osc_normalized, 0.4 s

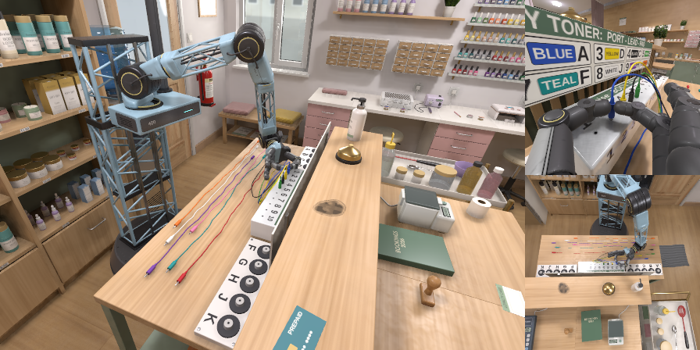R 715 178 104, 78 -63 -3, -63 -78 0, 4, tips 0 -15 159, 30 95 176, 0 12 160, -30 95 176. Camera 1168 -727 682, -46 72 -52, 83 56 4

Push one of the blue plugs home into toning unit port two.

[-0.002, 0.001, -0.003, 0.000, 0.000, 0.000, 1.00, 0.000, 0.000, 0.000, 0.000, 0.000, 0.000, 0.000, 0.000, 0.000, 0.000, 0.000, 0.000]
